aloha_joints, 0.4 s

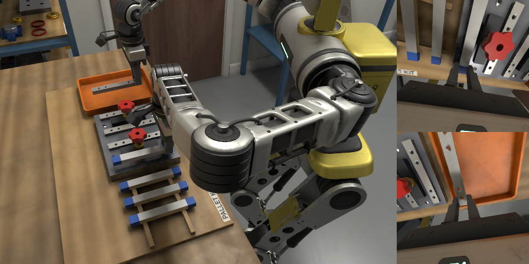R joints 116 30 -125 87 -65 72 26, 499 -171 942, 0 0 -100, 34 -94 0, 19. L joints 100 37 -102 114 -88 76 97, 400 98 915, 7 -7 -100, 34 -93 9, 19. Torso joints 372. Base. Camera 340 728 1520, -2 -75 -67, -100 3 0
[1.748, 0.639, -1.786, 1.986, -1.531, 1.329, 1.690, 0.17, 2.028, 0.523, -2.181, 1.518, -1.135, 1.251, 0.451, 0.17, 0.372, 0.000, 0.000, 0.000]

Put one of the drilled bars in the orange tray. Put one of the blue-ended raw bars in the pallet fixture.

[1.750, 0.640, -1.786, 1.989, -1.531, 1.330, 1.691, 0.00, 1.997, 0.523, -2.194, 1.522, -1.161, 1.214, 0.460, 0.00, 0.372, 0.000, 0.000, 0.000]
